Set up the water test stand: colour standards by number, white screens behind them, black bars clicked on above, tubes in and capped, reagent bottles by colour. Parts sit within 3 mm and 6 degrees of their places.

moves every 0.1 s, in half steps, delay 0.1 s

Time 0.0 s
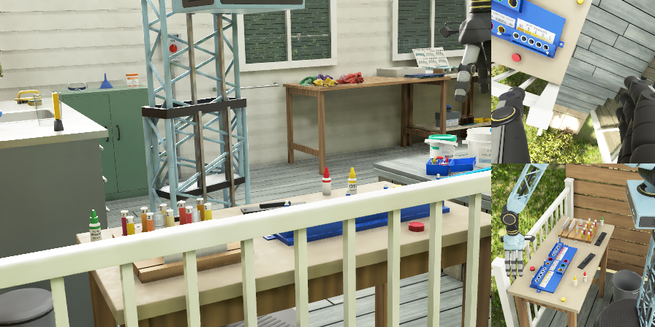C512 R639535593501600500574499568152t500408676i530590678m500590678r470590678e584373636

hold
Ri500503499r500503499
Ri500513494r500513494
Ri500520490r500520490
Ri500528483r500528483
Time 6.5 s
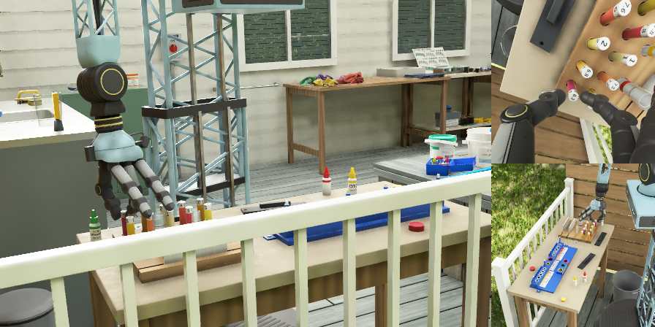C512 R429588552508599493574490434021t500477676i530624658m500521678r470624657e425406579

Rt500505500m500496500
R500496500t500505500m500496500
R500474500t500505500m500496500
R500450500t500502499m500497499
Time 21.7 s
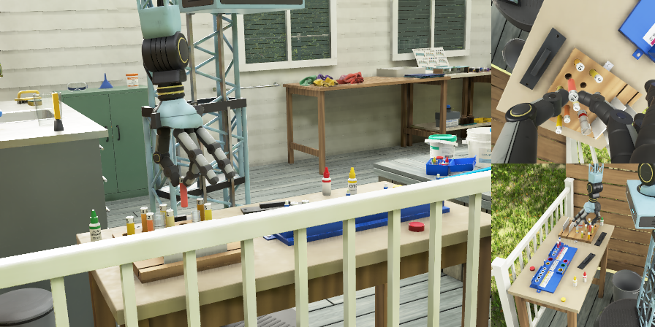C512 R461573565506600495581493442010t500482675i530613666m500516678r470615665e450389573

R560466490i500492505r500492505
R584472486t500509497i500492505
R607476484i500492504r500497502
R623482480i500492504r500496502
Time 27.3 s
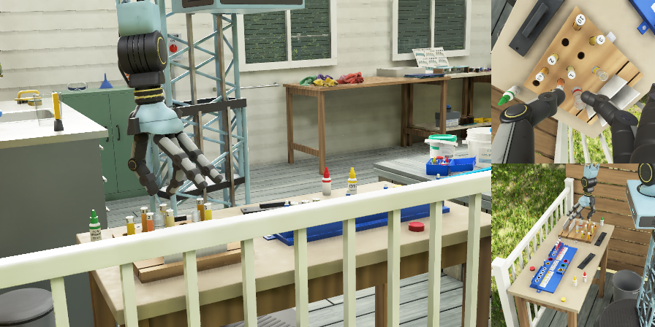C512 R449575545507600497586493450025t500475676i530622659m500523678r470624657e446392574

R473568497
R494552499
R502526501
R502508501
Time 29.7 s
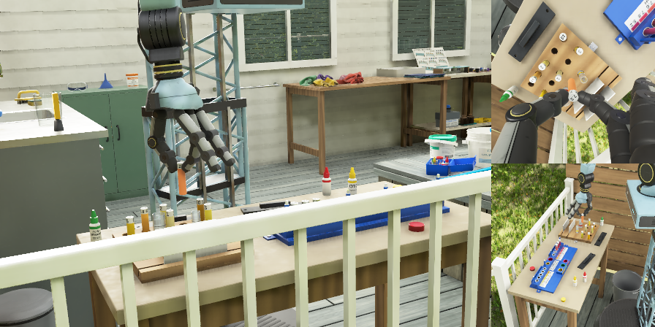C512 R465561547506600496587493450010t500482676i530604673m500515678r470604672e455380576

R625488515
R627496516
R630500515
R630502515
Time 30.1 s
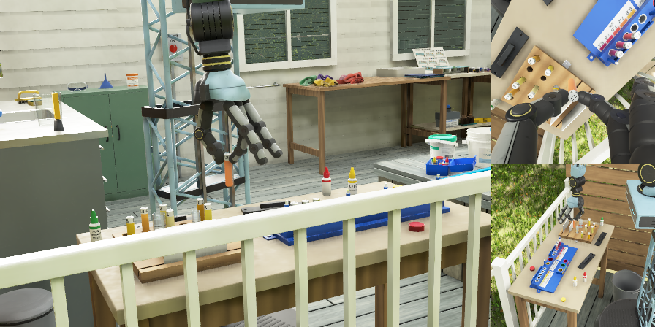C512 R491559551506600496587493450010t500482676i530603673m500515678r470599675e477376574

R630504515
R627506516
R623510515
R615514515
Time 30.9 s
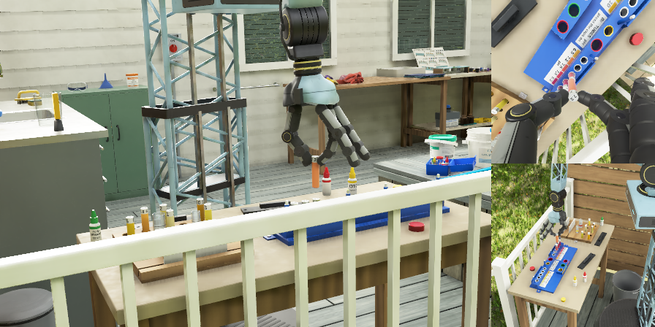C512 R536564556506600496587493450010t500482676i530603673m500515678r470599675e520381577

R525538501
R515544502
R504548500
R501548503
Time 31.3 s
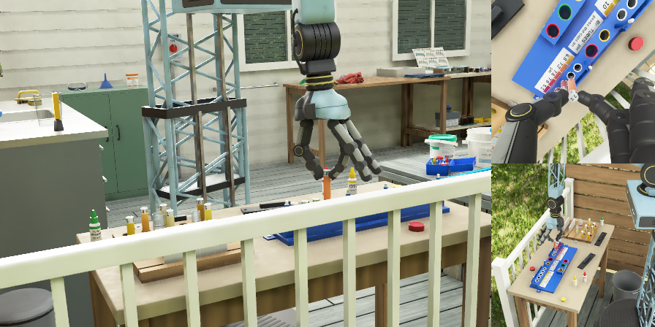C512 R541573557506600496587493450010t500482676i530603673m500515678r470599675e526388575

R500530500
hold
hold
R499500502
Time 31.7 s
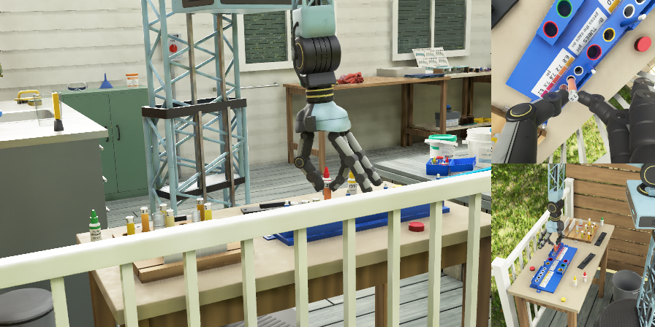C512 R541578557506600496587493450010t500482676i530603673m500515678r470599675e527395573

hold
R500506500
R498512499
R497520501
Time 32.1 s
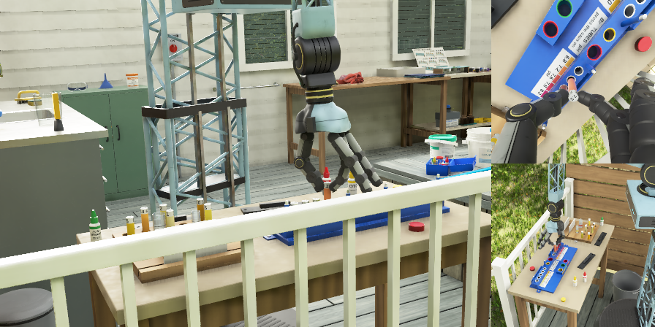C512 R541579557506600496587493450010t500482676i530603673m500515678r470599675e527395573

R500524500
R500526500
R500526500
R499518502
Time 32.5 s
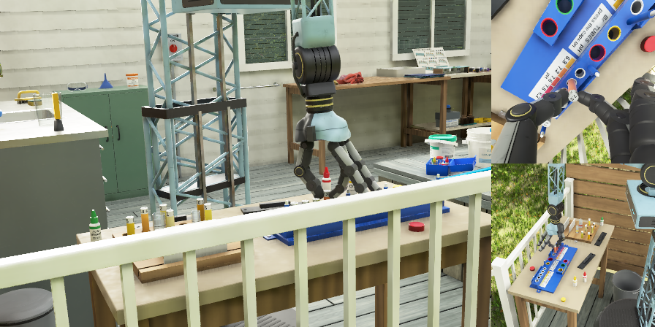C512 R541584557506600496587493450010t500482676i530603673m500515678r470599675e527400572

hold
hold
hold
hold
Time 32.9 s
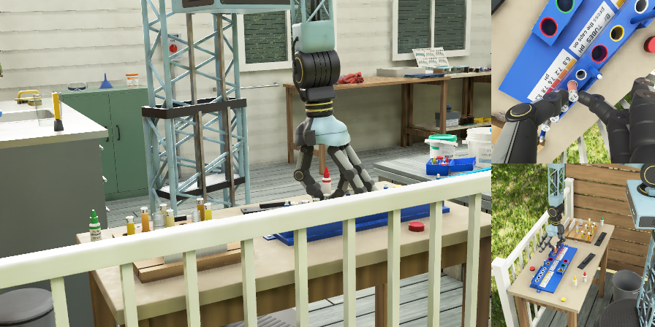C512 R541586557506600496587493450010t500482676i530603673m500515678r470599675e527402571

R501502498t500505498i500502499m500493497
R500506500t500499500i500501500m500499500
R500506500m500501500
R500504500t500499500
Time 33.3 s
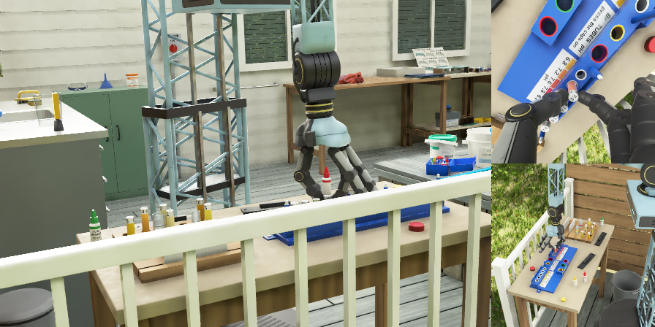C512 R541586557506600496587493450012t500481676i530603673m500516678r470599675e527402571

Rt500499500i500499501m500501500
R500496500t500499500i500500501m500501500r500502499
R500478500t500495500i500503498m500505500r500505497
R497458501500502500500t500494500i500510493m500506500r500514491
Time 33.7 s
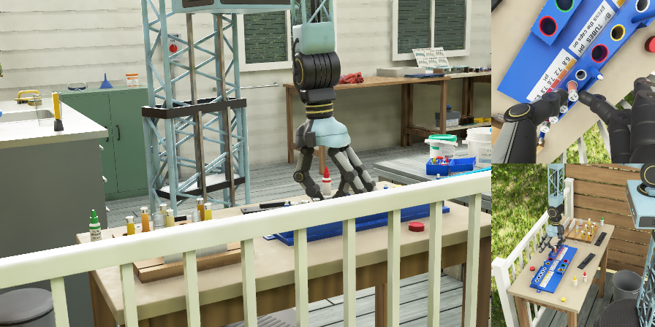C512 R541586557506600496587493450015t500480676i530602674m500518678r470600675e527403571

R486444500500504500500t500495500i500517488r500518488
R467444500500506500500i500514490m500502500r500517488
R434454499500508500500t500499500i500516487r500512491
R404468499503512499500i500513489r500507494
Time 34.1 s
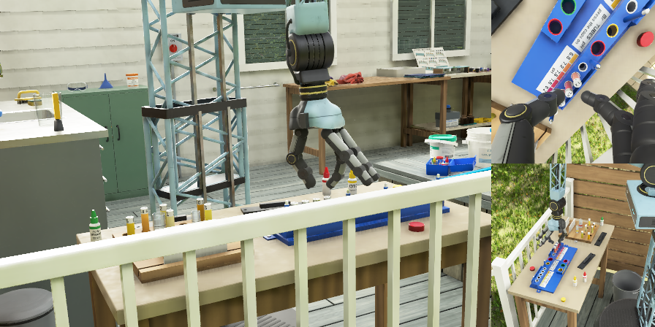C512 R536575557506600496585493448026t500475676i530611668m500523678r470619662e524393573

R380484500503518499500
R366496499500522500500i500508494r500502498
R361504500500524500500i500507494r500503497
R360506502500524500500i500505496
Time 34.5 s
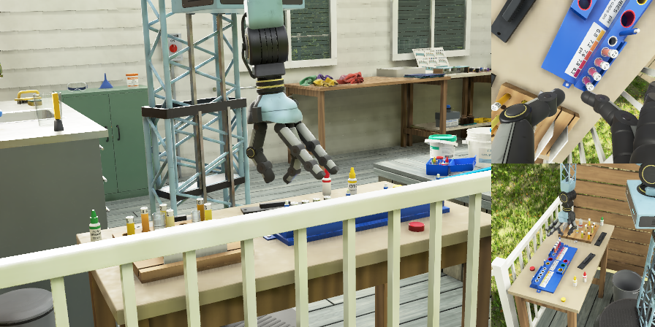C512 R511572556506600495577493437026t500474676i530621661m500523678r470622660e503388570

R361506500500524500500i500503497
R361508500500526500500r500504496
R362508501502526501500i500502498
R361506500502526501500
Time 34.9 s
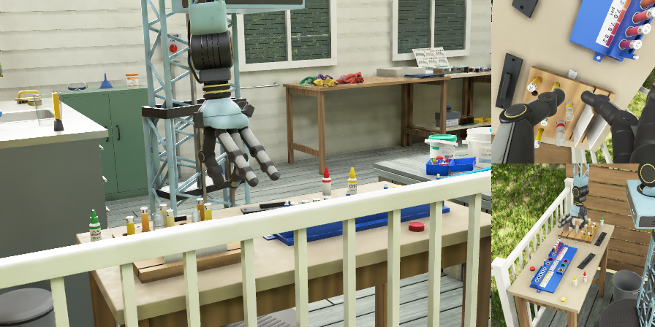C512 R482574556505600494565493424026t500474676i530622660m500523678r470622659e477389568

R362506499500524500500
R363508500500520500500
R372514500500518500500
R388522501499514502500
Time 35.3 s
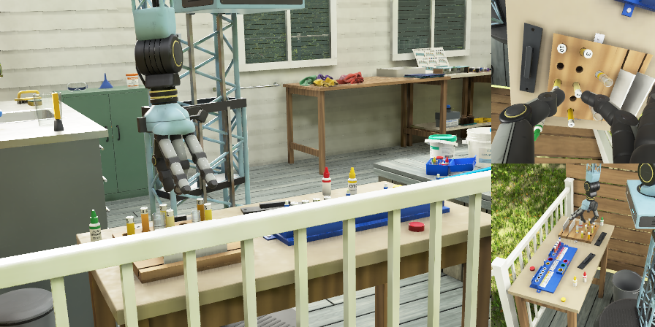C512 R453575556504600494552493415026t500474676i530623659m500523678r470622659e451391572

R422534501499510502500
R455542500499506502500
R484546499500504500500
R496544500
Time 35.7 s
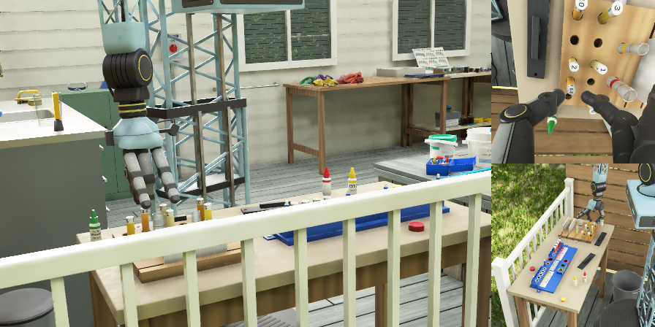C512 R439583556503600494546493411026t500474676i530623659m500523678r470622659e437398575

R500528500
hold
hold
hold
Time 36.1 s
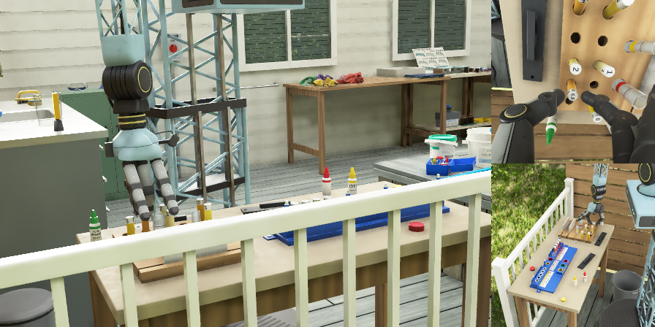C512 R439588556503600494545493411026t500474676i530623659m500523678r470622659e435404574

R502502501t500502500i500502498m500498500r500503497
R501504503t500505500m500495500
R501502503t500505500m500495500
Rt500505500m500495500r500503497
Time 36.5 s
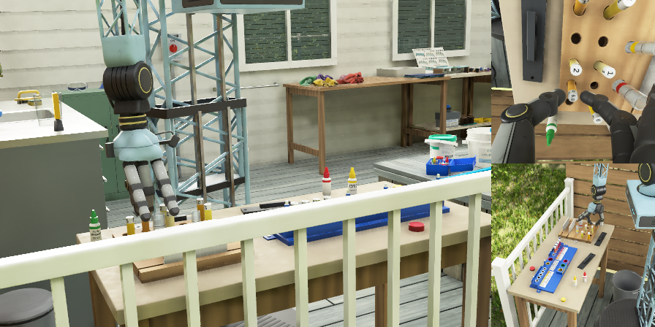C512 R439588557503600494545493411020t500477676i530622659m500521678r470622660e436404574

Rt500505500m500495500
R502496501t500505500m500495500
R502474501t500502500m500498500
R500450500t500503498i500502498m500494497r500503497
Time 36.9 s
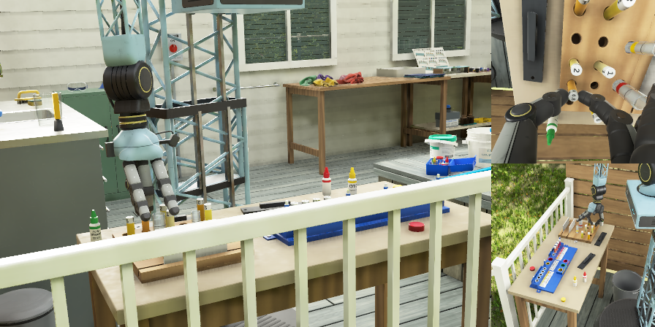C512 R439588557503600494545493411012t500481676i530622659m500517679r470621661e436404574

R502434501t500506497i500498501m500488495r500499500
R504430500t500509496i500494505m500485493r500495504
R514436500i500492506m500486494r500494505
R523446500t500510496i500494505r500495504
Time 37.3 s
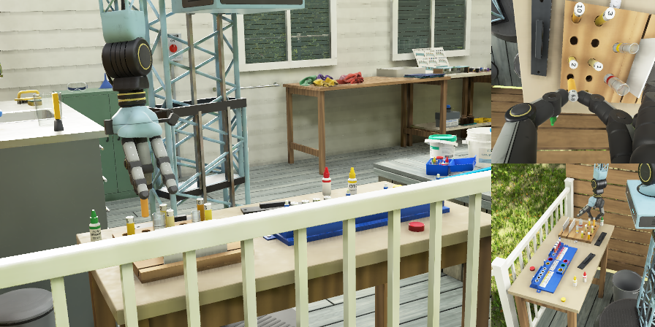C512 R439574557503600493545493411010t500482676i530616665m500515678r470615666e437392577

R537456502i500496503r500496503
R548462502i500498501
R564466503
R581470503t500509497r500498501
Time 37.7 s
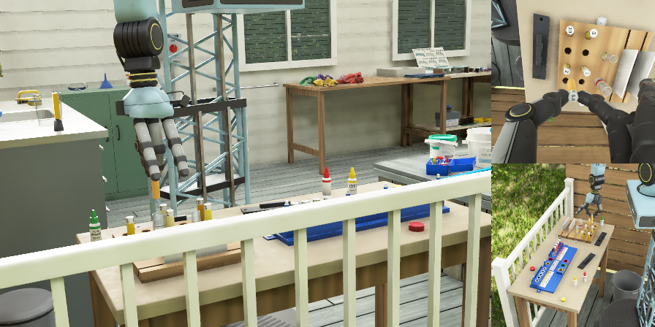C512 R448565557503600494545493411010t500482675i530609670m500515678r470610669e444382579

R599478503i500496502r500498501
R615484501i500494503
R626492503i500494503r500497502
R630496503i500494503r500495503
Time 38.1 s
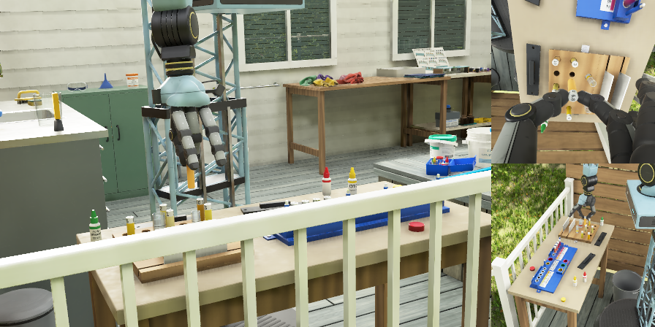C512 R469561557503600494545493411010t500482675i530604672m500515678r470608670e461377576

R631500506i500494503r500496502
R632500504i500494503
R632500504i500495502r500498501
R632500504r500496502
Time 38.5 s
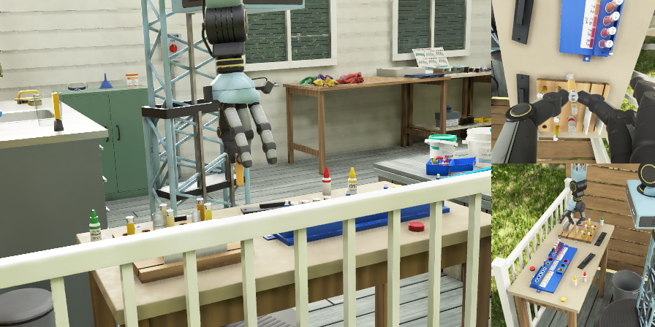C512 R496561558503600494545493411010t500482675i530597675m500515678r470603673e486376573

R630500503
R630500503
R626504503500498500500r500497501
R617508505
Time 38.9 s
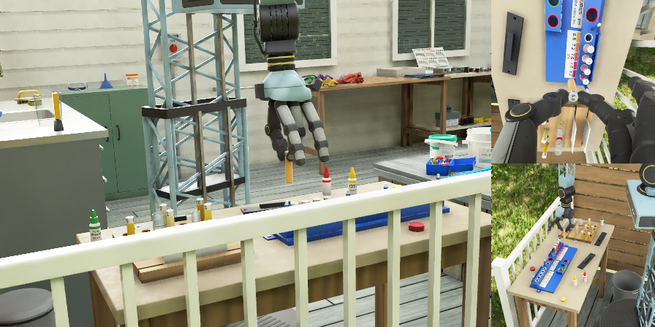C512 R523561559503600494545493411010t500482675i530595676m500515678r470599675e511377576

R597516504
R577520501r500497501
R554526501
R538532500
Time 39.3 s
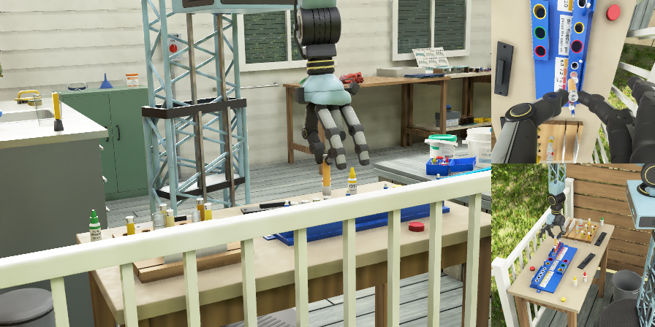C512 R543564560503600494546493411010t500482675i530595676m500515678r470596676e531381581

R523538500
R514544500
R506548501
R502548501
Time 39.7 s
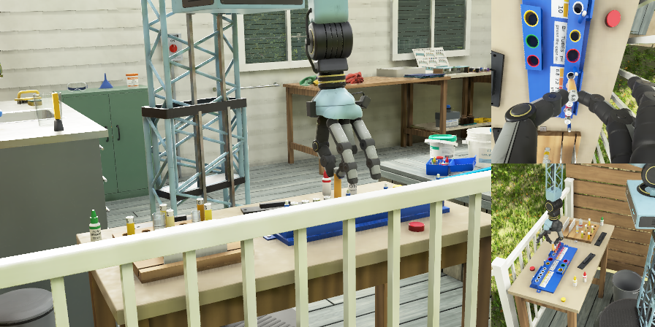C512 R547573560503600494546493411010t500482675i530595676m500515678r470595676e537388580

R500530500
R500512500
hold
hold
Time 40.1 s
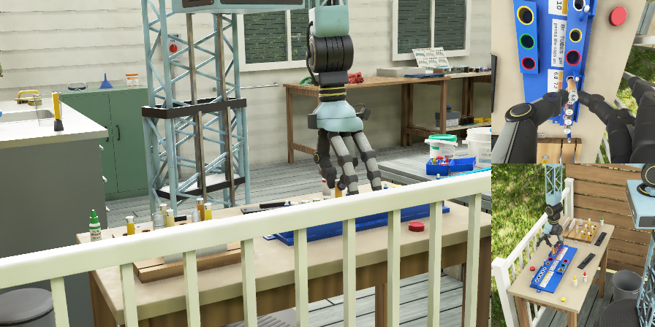C512 R547578560503600494546493411010t500482675i530595676m500515678r470595676e537395578

R497504501
R497512501
R497520501
R500524500
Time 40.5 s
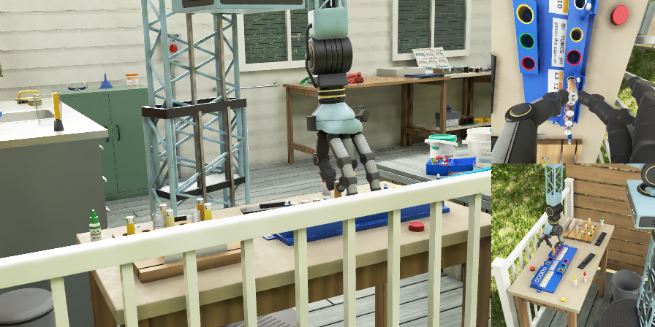C512 R547580560503600494546493411010t500482675i530595676m500515678r470595676e537396577

R500526500
R500526500
hold
R500506500
